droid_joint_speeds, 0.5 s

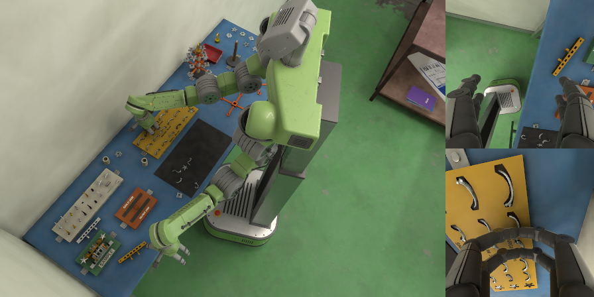R joints -23 26 33 28 133 118 -169, 555 -25 18, -9 -17 -98, 88 -47 0, 0, tips 18 -7 130, 18 6 131, -18 5 130, -18 -6 130. L joints 57 -22 79 54 123 144 -124, 297 533 129, 0 0 -100, 98 -18 0, 126, tips 18 74 147, 18 -74 147, -18 -74 147, -18 74 147. Torso joints 740. Base. Camera 150 791 1505, 2 -47 -88, -97 -21 9

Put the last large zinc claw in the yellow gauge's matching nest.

[0.00, 0.02, -0.05, -0.01, 0.02, -0.04, 0.03, 1.00, 0.000, -0.018, 0.010, 0.000, 0.026, 0.016, 0.000, 0.025, 0.014, 0.000, -0.024, 0.013, 0.00, 0.00, 0.00, 0.00, 0.00, 0.00, 0.00, 0.00, 0.000, 0.000, 0.000, 0.000, 0.000, 0.000, 0.000, 0.000, 0.000, 0.000, 0.000, 0.000, 0.000, 0.000, 0.000, 0.000]
